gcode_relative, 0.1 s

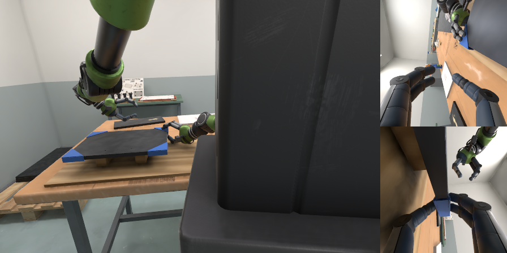R 589 339 74, 37 93 1, -1 -1 100, 16, tips 0 -17 144, 12 16 146, -12 16 146. L 623 502 173, 38 -90 -21, -15 17 -97, 31, tips 0 25 145, 12 -24 146, -12 -23 146. Base. Camera -230 113 367, 94 12 -31, 12 -99 -3

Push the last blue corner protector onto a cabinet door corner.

T1 G91 G1 X-2.2 Y0.4 Z0.0 A0.0 B0.0 C0.0 S1.0
